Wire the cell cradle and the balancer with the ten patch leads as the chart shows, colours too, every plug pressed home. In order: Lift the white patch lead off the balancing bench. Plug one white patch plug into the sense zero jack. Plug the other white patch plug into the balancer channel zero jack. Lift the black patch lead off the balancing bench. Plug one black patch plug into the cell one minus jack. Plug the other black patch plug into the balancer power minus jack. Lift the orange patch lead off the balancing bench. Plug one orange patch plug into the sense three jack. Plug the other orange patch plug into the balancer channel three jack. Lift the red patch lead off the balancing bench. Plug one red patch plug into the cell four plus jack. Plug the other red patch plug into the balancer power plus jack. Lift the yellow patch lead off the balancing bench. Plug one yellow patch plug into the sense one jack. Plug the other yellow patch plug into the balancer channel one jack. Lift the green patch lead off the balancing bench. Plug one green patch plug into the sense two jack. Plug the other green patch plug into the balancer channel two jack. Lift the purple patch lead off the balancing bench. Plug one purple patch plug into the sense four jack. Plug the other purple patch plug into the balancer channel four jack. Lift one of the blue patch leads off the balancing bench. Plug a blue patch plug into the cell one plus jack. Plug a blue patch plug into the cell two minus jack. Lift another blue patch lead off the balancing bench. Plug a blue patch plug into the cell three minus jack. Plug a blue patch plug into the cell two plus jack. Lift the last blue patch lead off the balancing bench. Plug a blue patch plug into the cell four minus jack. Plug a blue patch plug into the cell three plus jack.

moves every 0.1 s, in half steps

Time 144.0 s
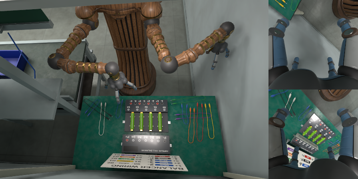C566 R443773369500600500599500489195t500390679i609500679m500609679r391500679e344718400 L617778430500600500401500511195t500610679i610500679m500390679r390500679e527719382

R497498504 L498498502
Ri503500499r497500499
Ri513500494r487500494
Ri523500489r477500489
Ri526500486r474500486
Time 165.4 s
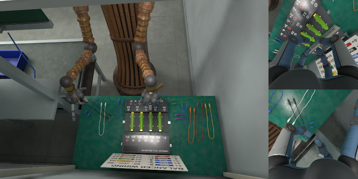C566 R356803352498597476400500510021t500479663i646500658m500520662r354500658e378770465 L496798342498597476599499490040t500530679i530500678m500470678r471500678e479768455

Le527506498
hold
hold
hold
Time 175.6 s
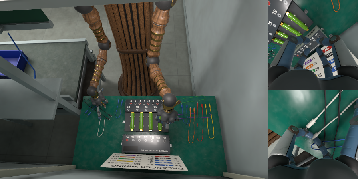C566 R380865371500600495400500501007t500487663i646500658m500514663r355500658e405777475 L522798309499597475600500494040t500530679i530500678m500470678r471500678e504769421

Rt500513490m500480484r508500506
Ri492500506r508500506
R500500504i492500506r508500506
R500494504i492500506r508500505
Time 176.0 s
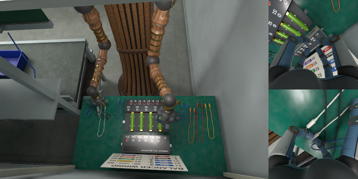C566 R380865371500600495400500501004t500489662i636500665m500513662r364500665e405777475 L522798309499597475600500494040t500530679i530500678m500470678r471500678e504769421

R500486504i492500505r508500505
R502482502i492500505r508500505
R502480502i492500505r508500505
R500476502i492500505r508500504
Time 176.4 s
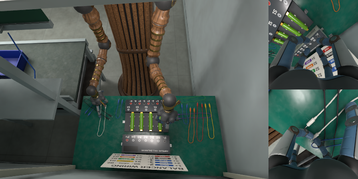C566 R381862371500600495400500501004t500489662i627500671m500513662r374500671e405777476 L522798309499597475600500494040t500530679i530500678m500470678r471500678e504769421

R500470502i492500505r508500504
R500464502r507500504
R500468502
R500482500
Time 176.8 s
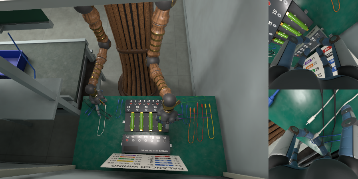C566 R381855372500600495400500501004t500489662i620500676m500513662r382500676e405777477 L522798309499597475600500494040t500530679i530500678m500470678r471500678e504769421

Ri501500499r502500501
hold
hold
Ri498500501
